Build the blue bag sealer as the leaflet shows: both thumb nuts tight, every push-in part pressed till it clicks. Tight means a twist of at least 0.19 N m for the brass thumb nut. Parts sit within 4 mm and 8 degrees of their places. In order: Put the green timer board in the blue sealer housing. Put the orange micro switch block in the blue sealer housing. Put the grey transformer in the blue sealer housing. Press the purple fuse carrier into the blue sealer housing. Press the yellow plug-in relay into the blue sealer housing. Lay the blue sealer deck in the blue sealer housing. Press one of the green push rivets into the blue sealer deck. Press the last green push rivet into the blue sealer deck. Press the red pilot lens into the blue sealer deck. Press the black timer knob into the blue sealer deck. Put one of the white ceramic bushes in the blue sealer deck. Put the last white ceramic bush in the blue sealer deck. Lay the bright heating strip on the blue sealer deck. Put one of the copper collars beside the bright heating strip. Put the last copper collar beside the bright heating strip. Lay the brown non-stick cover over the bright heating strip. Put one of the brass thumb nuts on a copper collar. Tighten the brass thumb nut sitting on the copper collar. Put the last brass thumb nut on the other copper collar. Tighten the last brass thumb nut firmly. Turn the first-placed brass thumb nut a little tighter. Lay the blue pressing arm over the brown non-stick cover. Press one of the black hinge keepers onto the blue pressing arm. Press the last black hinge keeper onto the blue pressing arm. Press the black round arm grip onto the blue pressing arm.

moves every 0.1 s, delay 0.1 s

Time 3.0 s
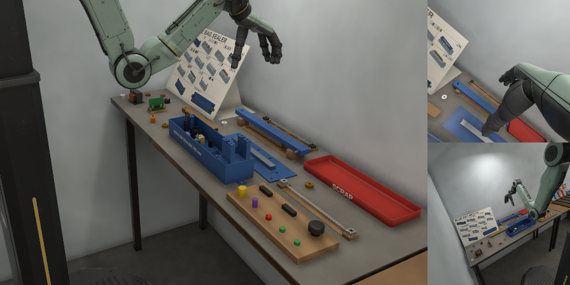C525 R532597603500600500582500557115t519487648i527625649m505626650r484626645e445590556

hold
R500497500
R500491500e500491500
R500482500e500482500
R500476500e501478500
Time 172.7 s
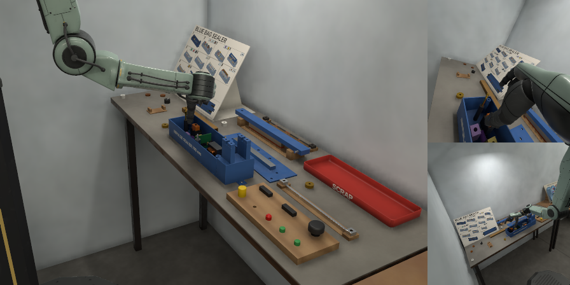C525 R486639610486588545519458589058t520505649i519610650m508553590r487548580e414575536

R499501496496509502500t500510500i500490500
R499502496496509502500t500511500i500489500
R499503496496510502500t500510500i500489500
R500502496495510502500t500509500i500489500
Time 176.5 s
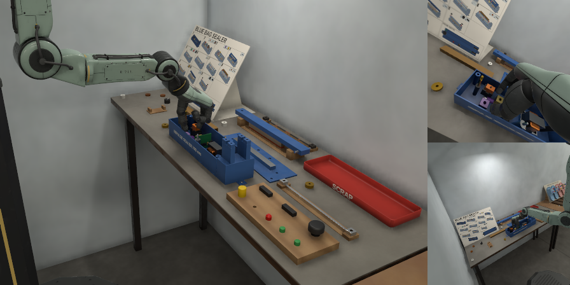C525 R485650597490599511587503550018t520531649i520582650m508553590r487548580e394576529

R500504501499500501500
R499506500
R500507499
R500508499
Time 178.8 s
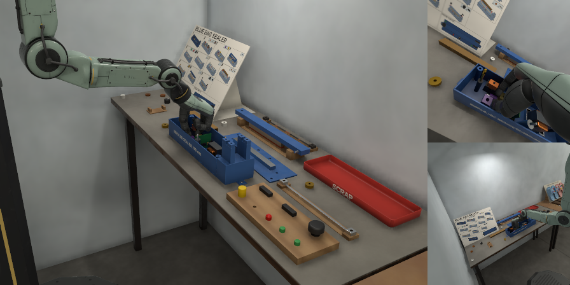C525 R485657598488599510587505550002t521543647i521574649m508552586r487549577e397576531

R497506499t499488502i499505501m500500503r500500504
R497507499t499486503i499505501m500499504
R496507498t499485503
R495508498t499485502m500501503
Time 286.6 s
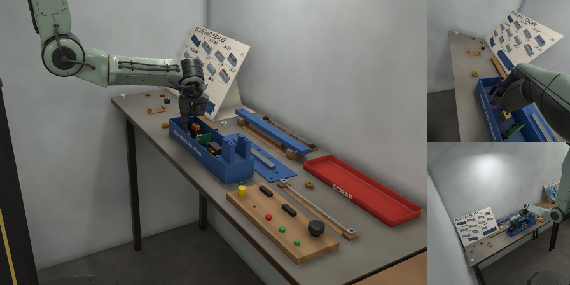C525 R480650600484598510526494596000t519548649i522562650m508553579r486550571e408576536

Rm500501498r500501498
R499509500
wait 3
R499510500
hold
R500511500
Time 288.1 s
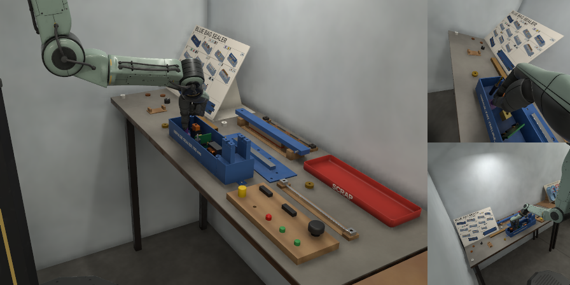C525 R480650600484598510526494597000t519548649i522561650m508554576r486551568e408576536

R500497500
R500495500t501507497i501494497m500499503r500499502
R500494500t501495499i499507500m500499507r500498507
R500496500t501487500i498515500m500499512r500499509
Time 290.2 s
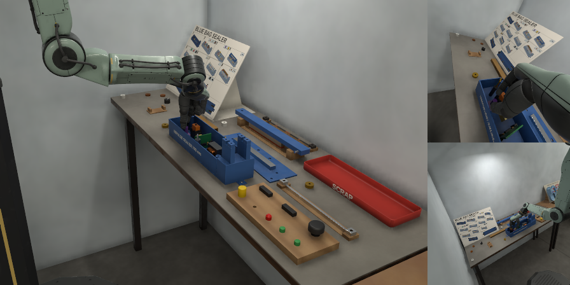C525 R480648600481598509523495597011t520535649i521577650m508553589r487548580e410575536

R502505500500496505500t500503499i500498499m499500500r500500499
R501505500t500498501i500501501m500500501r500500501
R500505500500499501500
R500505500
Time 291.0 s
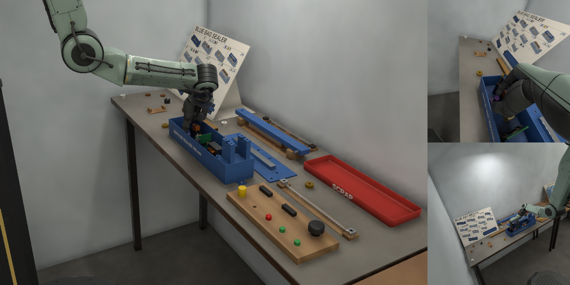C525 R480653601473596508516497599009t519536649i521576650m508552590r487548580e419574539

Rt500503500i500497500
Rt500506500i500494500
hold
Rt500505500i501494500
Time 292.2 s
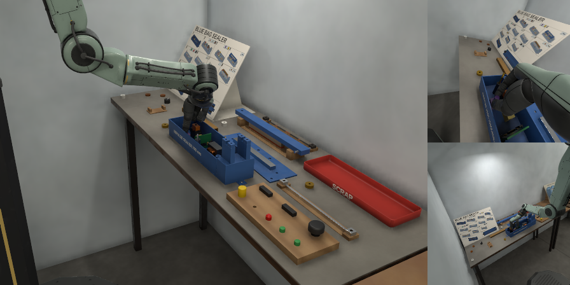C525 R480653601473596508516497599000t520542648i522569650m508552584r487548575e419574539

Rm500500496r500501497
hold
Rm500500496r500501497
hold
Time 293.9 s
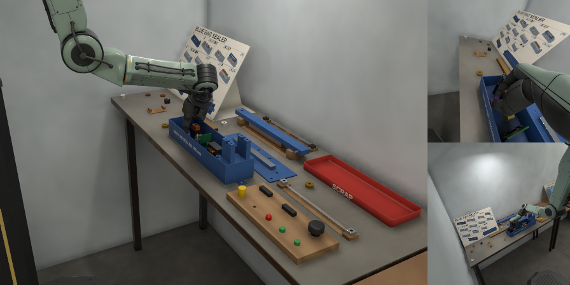C525 R480653601473596508516497599001t519542648i522569650m508554576r486551567e418574539

R500500500t502511497i502489497
Rt501504499i501496499
Rt500499500i500501500
hold
Rt500499500i500501500
hold
Rt500497500i499503500
Rt500496499i499504499
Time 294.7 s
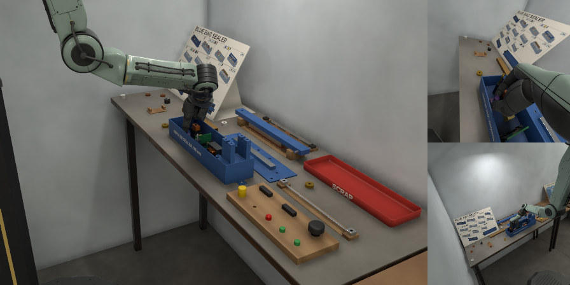C525 R480653601473596508516497599004t519539649i522571650m508554575r486551567e418574539

Rt500497500
Ri500502500m500499506r500498505
Ri500502501m500499505r500497508
Rm500499509r500497508
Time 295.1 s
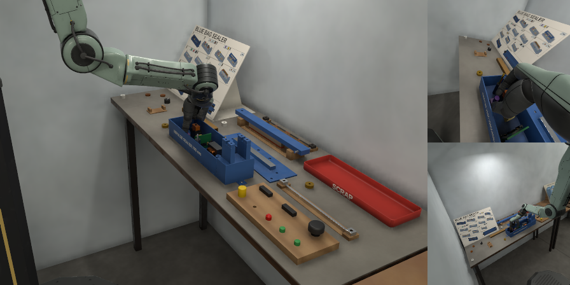C525 R480653601473596508516497599009t519536649i521575650m508553578r487550570e418574539

Rr500499507
Rm500501505r500500505
R500497500m500500503
R500483500m499500503
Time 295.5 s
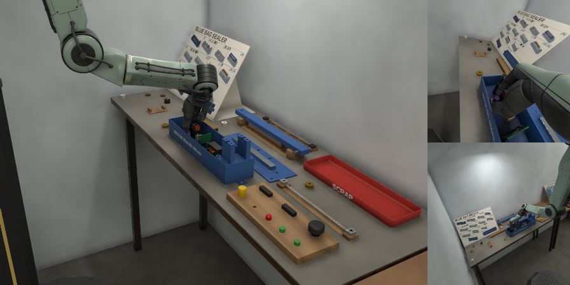C525 R480653601473596508516497599010t519536649i521577650m508553586r487548579e418574539

R500469500
R500463500m500500502
R501463498500500500500t500499500i499501500m500500502
R505470489500500499500t500495500i499505500
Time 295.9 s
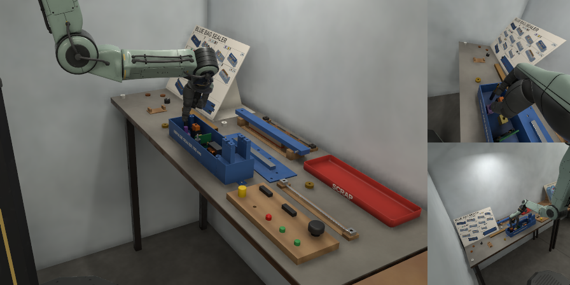C525 R480639601474596508516496599010t519536649i521577650m508553588r487548579e415575538

R511478478500501499500t500493500i499507500
R517487466499501498500
R522493457498501497500
R523495453498501497500
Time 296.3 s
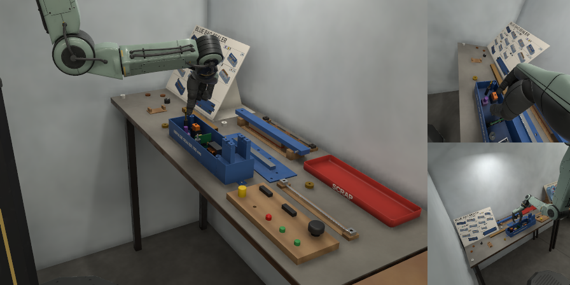C525 R486631589477597508517496598019t519530649i520583650m508553590r487548579e415575536

R523496453498501496500
R523496453498502496500
R524496453498502496500
R524497452497501496500
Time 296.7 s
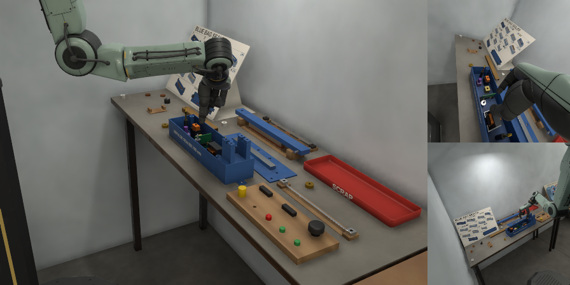C525 R497629568483598507520496598020t519529649i520583650m508553590r487548579e419574533

R523497452497501496500
R523497453497502496500
R524499453497502496500
R524500452498501496500
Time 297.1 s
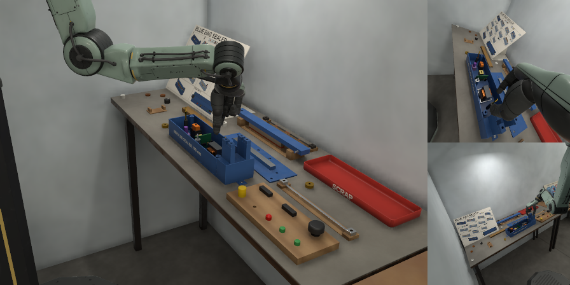C525 R507628547489599505523498597020t519529649i520583650m508553590r487548579e426573529

R523500453498501496500
R522505455497502497500
R521511458497502497500
R519521462498501496500
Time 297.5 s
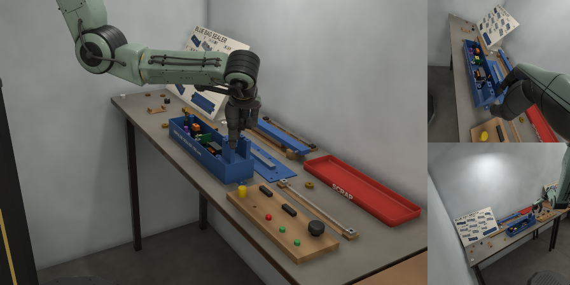C525 R518630527494600503525499597020t519529649i520583650m508553590r487548579e436569522

R517530467498501496500
R513532473498501497500
R510529479498501498500
R507521485
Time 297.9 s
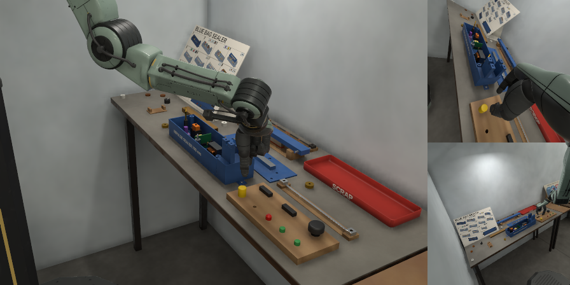C525 R525642513499600501526499597020t519529649i520583650m508553590r487548579e445564514

R504512491
R502505496
R501501499499500499500
hold
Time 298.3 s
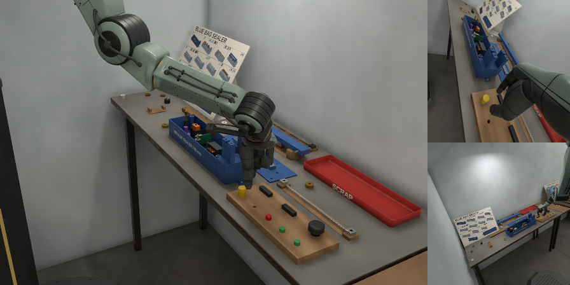C525 R527647510499600501526500597020t519529649i520583650m508553590r487548579e450560511

hold
hold
R494507503
R488513505
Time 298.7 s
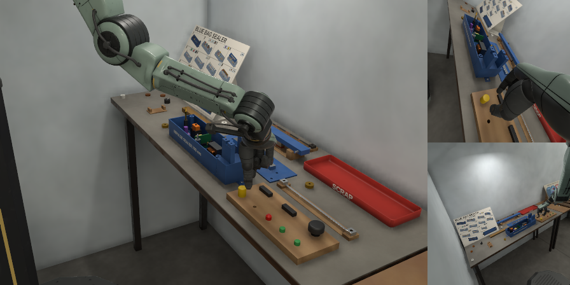C525 R526647510500600500526500597020t519529649i520583650m508553590r487548579e450561511

R488513504499500499500
R492511502
R497511501
R499510500t500502500i500496500
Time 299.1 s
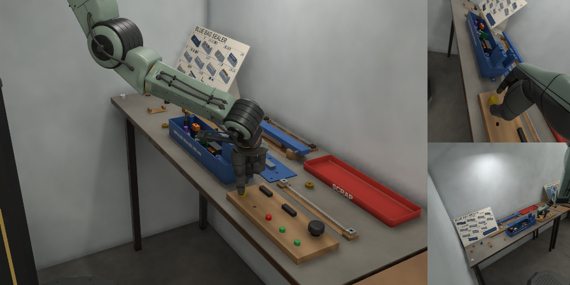C525 R522653511501600499526501597020t519529649i520583650m508553590r487548579e446563513

R501506500t500506500i500493500
R501503500t500509500i501490500
Rt500511500
Rt500504500i501493500
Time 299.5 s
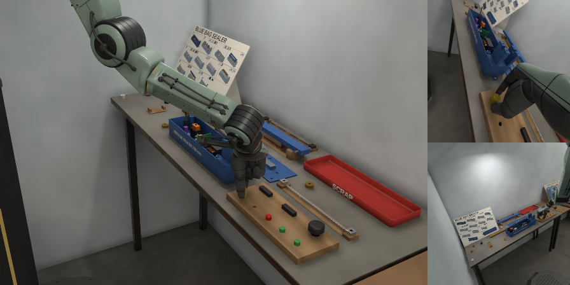C525 R522656511500600499526501597010t519536649i521576651m508553590r487548579e447562512

Ri501495498
Rt501508497i502487496m500500497r500500498
R500501500t502517494i503482493m500500496r500500496
Rt503521493i503481493
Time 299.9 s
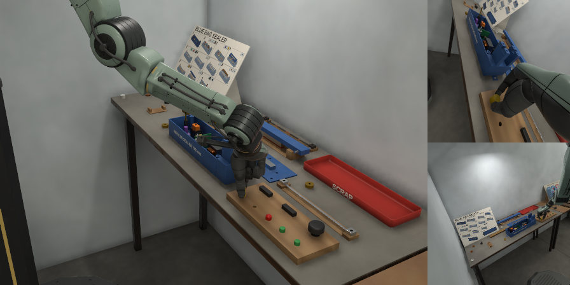C525 R522656511501600499526501597007t519536649i521572650m508553588r487548578e447562512

Rt503521493i503480493m500500496r500500496
Rm500500496r500500497
Rr500500497
Rm500500496r500501497
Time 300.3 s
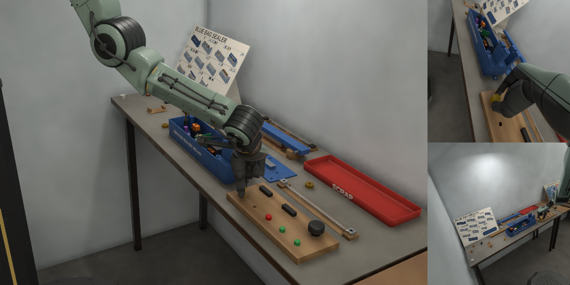C525 R522656511501600499526501597006t519538648i521572650m508553583r487548574e447562512

R500499500
R500493500t502519494m500500496r500501497
R499486501
R499477502m500500497r500501497
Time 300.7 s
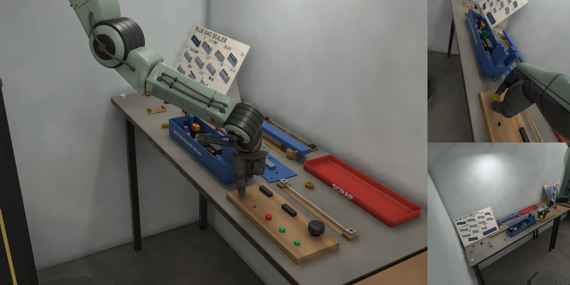C525 R522654511501600499526501597006t519538648i521572650m508553579r487550570e447562512

R498470505
R495466513t503519494m500501498r500502498
R492465522501499501500
R491463527
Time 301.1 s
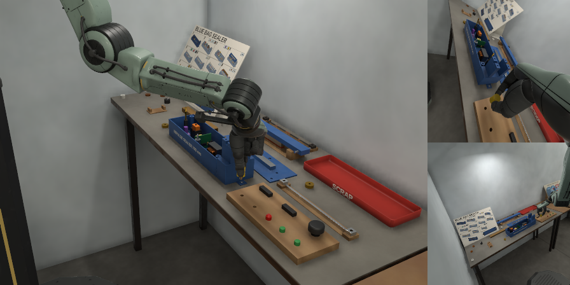C525 R520640515501600499526501597006t519538648i521572650m508554577r486551568e440566516

R490462530501499501500
R488468535
R487476541501499500500
R485487545501498500500
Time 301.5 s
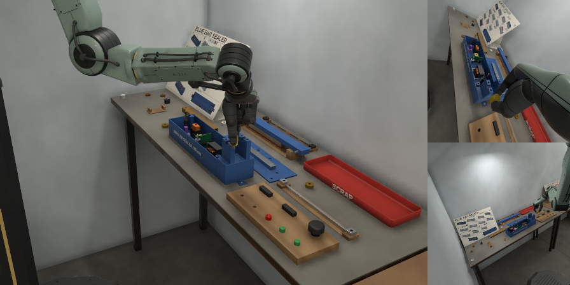C525 R516625529501600499525501597006t519538648i521572650m508554576r486552567e432571523

R483497548
R483505549502498501500
R484509548
R484514547501499500500
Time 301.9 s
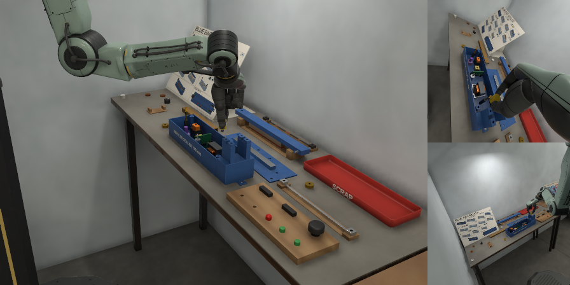C525 R508624550500600500522500597006t519538648i521572650m508554576r486552567e422573530

R484518546501499500500
R484520546502499500500
R484520546502498499500
R484520546
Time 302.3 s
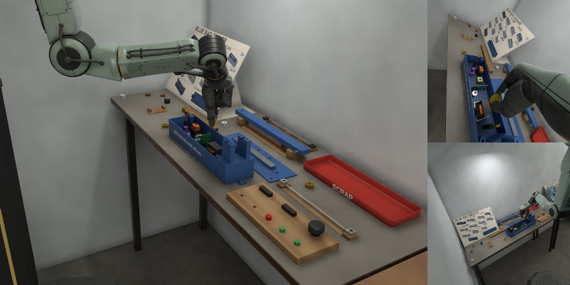C525 R501632571500600500521500598006t519538648i521572650m508554576r486552567e415575533

R484520545
R484521544502499500500
R486521542
R490520529501499500500
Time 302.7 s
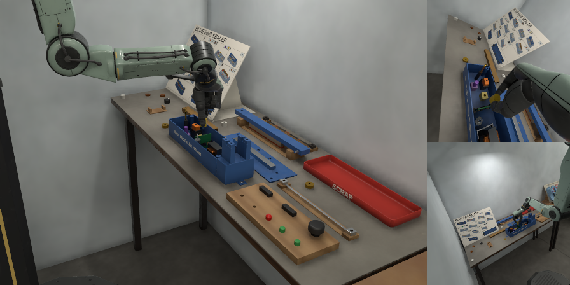C525 R494641590500600501519499598006t520538648i521572650m508554576r486552567e411575536

R496519514
R499513504
R500505500
R500501500501500499500
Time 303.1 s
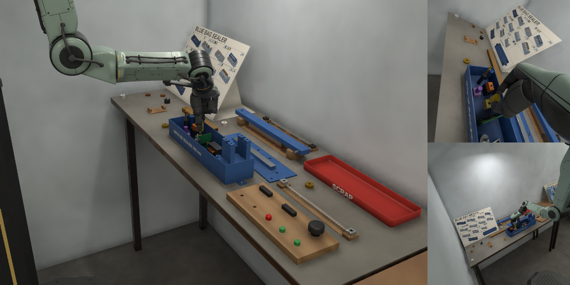C525 R492648596500600501518499598006t520538648i521572650m508554576r486552567e412575537

R500500500
hold
hold
R501503500
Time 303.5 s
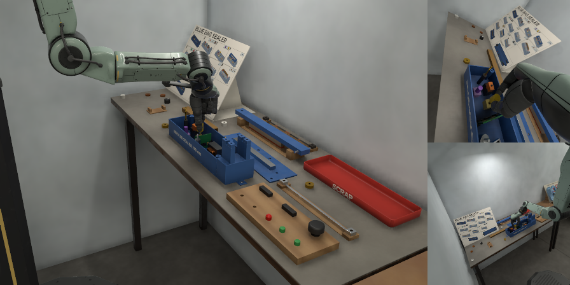C525 R492648596501600502518498598006t520538648i521572650m508554576r486552567e411575537

R501506499500499499500
R501506499
R500504500
R500503500
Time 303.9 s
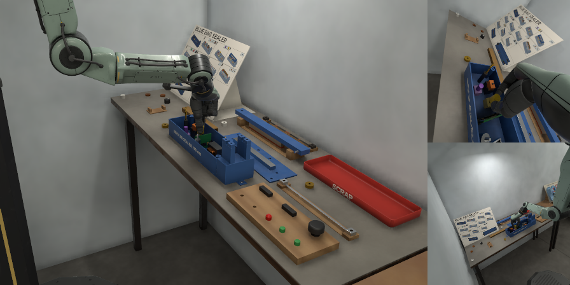C525 R492650596501600502517498599006t520538648i521572650m508554576r486552567e412575537

R499503500
R500503500
R500504501
hold
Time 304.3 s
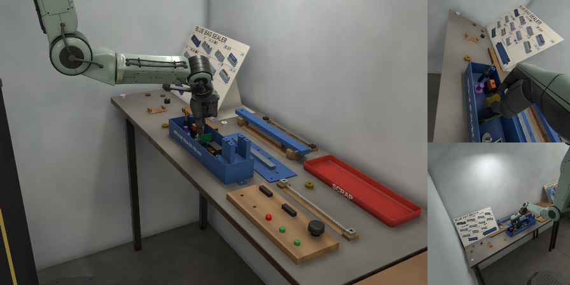C525 R492651596502600502517498598006t520538648i521572650m508554576r486552567e412575537

hold
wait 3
R500504500t503523492i504477491
R500505500t503524492i504476491
R499505500
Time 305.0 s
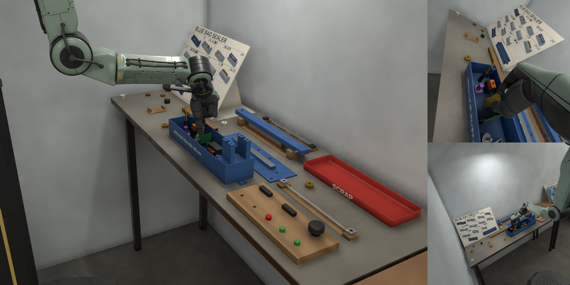C525 R492651596502600502517498599006t520538648i521572650m508554576r486552567e412575537

R499505500
R499505501
R499506501
R499507500
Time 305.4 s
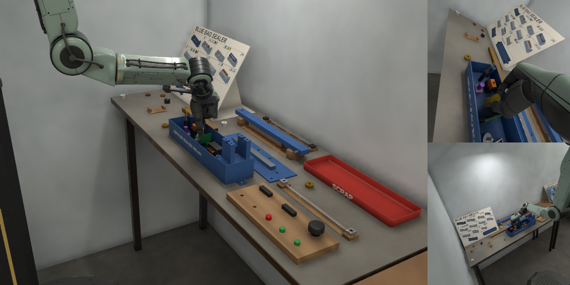C525 R492652596502600502517498598006t520538648i521572650m508554576r486552567e412575537

R499508500
hold
R498509500500500500500
R498510500
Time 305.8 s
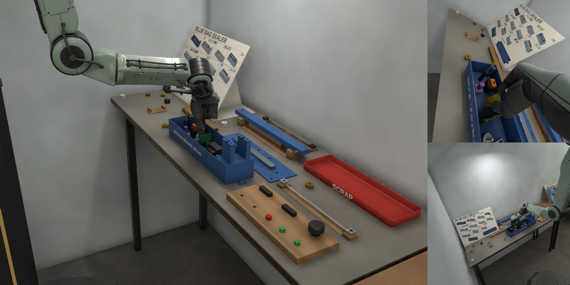C525 R493652596502600502517498598006t520538648i521572650m508554576r486552567e413575537

R499510501
hold
hold
hold
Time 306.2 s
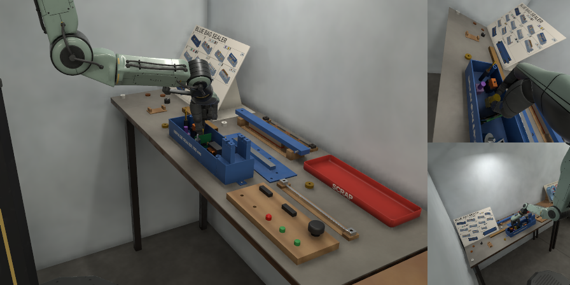C525 R492653596502600502517497598006t520538648i521572650m508554576r486552567e413575537

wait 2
R499506500t502522493i504477491
R500504500t502521493i504478492
R500502500t502520494i504479492
R500501500i504480493
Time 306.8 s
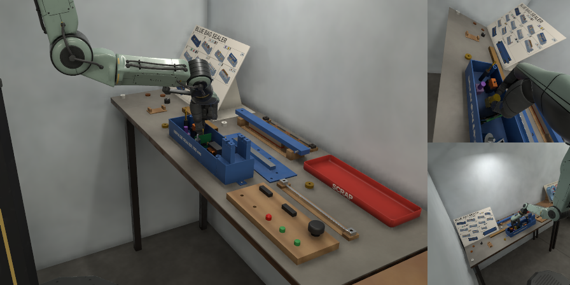C525 R492653596502600502517497598006t520537648i521572650m508554576r486552567e413575537

R500499500t502519494i503480493
R500498500t501519494
hold
R500498500i503481493
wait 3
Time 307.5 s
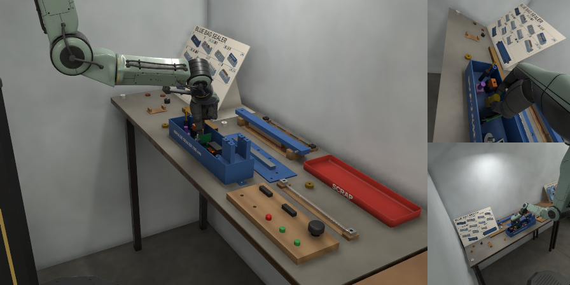C525 R492653596502600502517498598007t520537648i522572650m508554576r486552567e412575537

R500499500
R500500500t501514496i501485495
Rt500505499i500495499
Rt500499500i500501500
R500500500
Rt500499500
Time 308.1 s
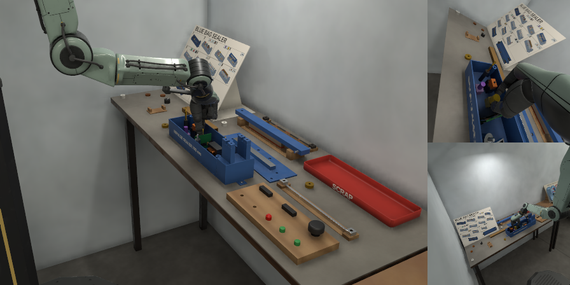C525 R492653596502600502517497598009t520536649i522573651m508554576r486552567e412575537

Ri500501500
Rt500498500i500503500
Rt500495500i499507500m500499503r500499503
Ri499506500m500498505r500499506
Rt500498500i499503500m500499509r500499506
R500498500t500501500r500499507
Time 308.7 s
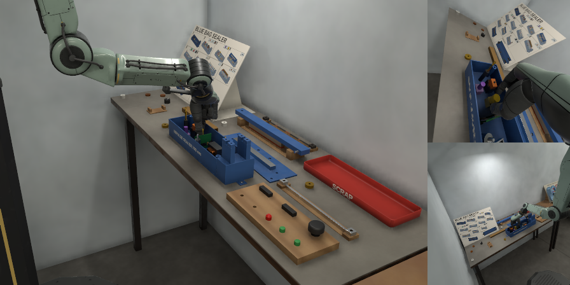C525 R492653596502600502517497598016t520531649i521580651m508553579r487551570e412575537

R500487500t500502500m500501505r500499506
R500476500m500500503r500498505
R500473500m500500503r500499503
R500477500
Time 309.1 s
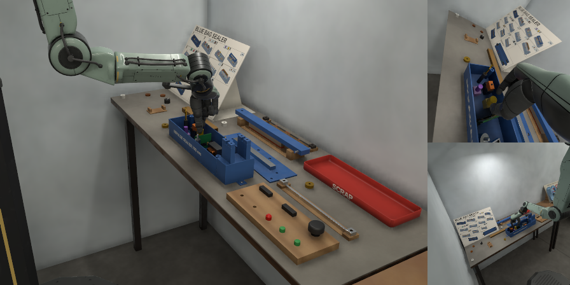C525 R492647596502600502517497598015t520532649i521580651m508553586r487549578e411575536

R500484500m500500502r500500501
R500491500m500500502
R500496501
hold
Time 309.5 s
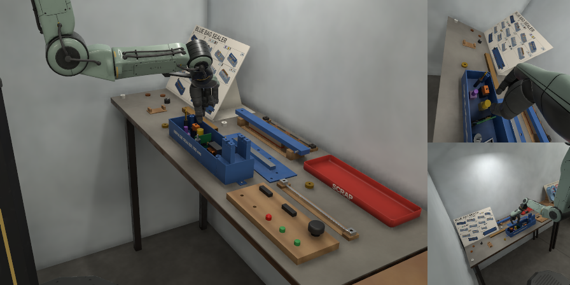C525 R492640596502600502517497598015t520532649i521580651m508552589r487549580e410575536

R500500500
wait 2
Rt500495501i500507501m499500505
Rt499482502i500521502m499502522
Rt500467502i503534501m498526549
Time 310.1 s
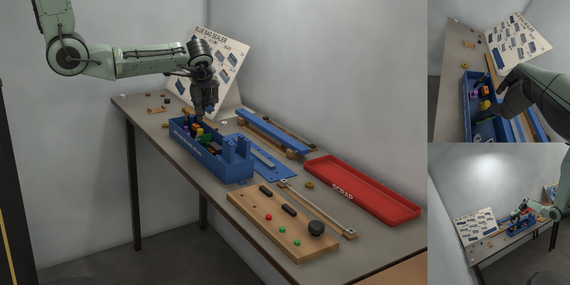C525 R492639596502600502517498598016t520532649i521581651m508552591r487549580e410575536

Rt500464499i507534498m500564553
Rt501471496i507524496m501563535
Ri507512497m502540511
Rt500493498m501521501
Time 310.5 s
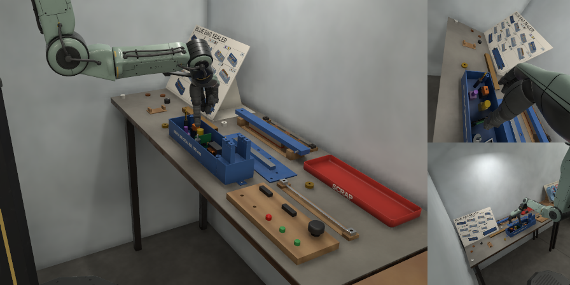C525 R492639596502600502517498598098t519494649i526617652m507605649r487549580e410575536

hold
Rt500506501i501500500m500498500
R508500496500505500500t500510501i501496500m500489499
R518500492500512500500t500512501i500492500
